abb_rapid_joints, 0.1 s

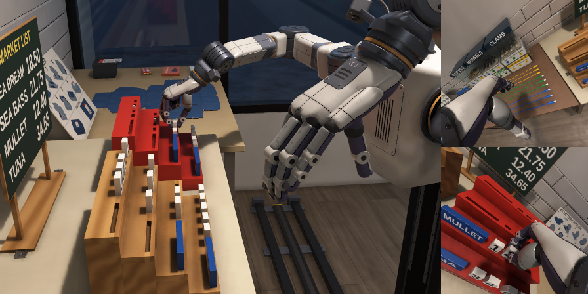R joints 83 95 -82 123 -121 57 -131, 483 -442 121, 13 -2 -99, 97 -19 13, 7, tips 15 35 124, 24 57 126, 6 57 125, -10 42 56, -22 42 51. L joints 121 72 -82 93 -92 93 -159, 511 433 365, 0 0 -100, -100 0 0, 96, tips 15 12 123, 21 -106 124, 4 -106 125, -13 -107 122, -28 -104 102. Torso joints 646. Camera 778 891 620, -28 -88 -39, -95 31 -1
T_ROB_R: MoveAbsJ [82.6,94.8,-82.3,122.7,-120.9,56.8,-131.3], vmax, fine, tool0;
T_ROB_R: g_MoveTo 7.3;
T_ROB_R: Set_thumb [15.2,34.9,124.3];
T_ROB_R: Set_index [23.8,57.3,125.6];
T_ROB_R: Set_middle [6.5,57.1,125.3];
T_ROB_R: Set_ring [-10.3,42.1,55.9];
T_ROB_R: Set_little [-21.9,41.9,50.8];
T_ROB_L: MoveAbsJ [121.3,72.3,-81.5,93.3,-91.5,93.2,-159.1], vmax, fine, tool0;
T_ROB_L: g_MoveTo 96.0;
T_ROB_L: Set_thumb [15.1,12.0,123.1];
T_ROB_L: Set_index [21.1,-105.6,124.2];
T_ROB_L: Set_middle [4.0,-106.2,125.3];
T_ROB_L: Set_ring [-12.5,-106.9,121.5];
T_ROB_L: Set_little [-28.1,-104.4,102.2];
Set_torso [645.6];

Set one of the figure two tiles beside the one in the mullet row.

T_ROB_R: MoveAbsJ [82.0,94.8,-82.8,122.8,-121.8,55.9,-130.6], vmax, fine, tool0;
T_ROB_R: g_MoveTo 0.0;
T_ROB_R: Set_thumb [16.9,49.4,120.1];
T_ROB_R: Set_index [22.1,50.0,122.6];
T_ROB_R: Set_middle [5.6,50.6,122.6];
T_ROB_R: Set_ring [-10.5,42.3,55.7];
T_ROB_R: Set_little [-21.5,41.9,50.7];
